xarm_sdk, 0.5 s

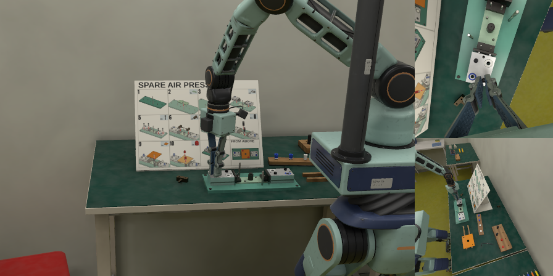R 296 377 59, 0 1 -100, -87 -49 0, 8. Base. Camera -1107 630 649, 93 -15 -33, -15 -99 3
arm.set_servo_cartesian([296.5, 377.4, 58.9, -179.9, 0.3, -60.3])
arm.set_gripper_position(46)
base.move(0.0, 0.0, 0.0)

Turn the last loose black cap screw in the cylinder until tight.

arm.set_servo_cartesian([296.6, 376.4, 56.9, -180.0, 0.2, -125.6])
arm.set_gripper_position(2)
base.move(0.0, -0.1, 0.0)
